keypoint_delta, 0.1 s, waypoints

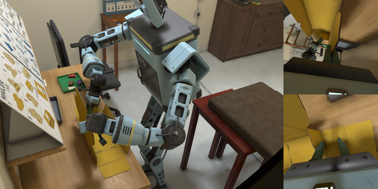R -266 1027 1139, -31 87 -39, -43 23 87, 44. L -206 874 894, -31 69 65, -90 1 -44, 2. Base. Camera 1883, 3 61 80, 100 -5 0

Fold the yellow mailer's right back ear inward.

R511509467490507522507496488 L498507499501500499493501496 B501500500
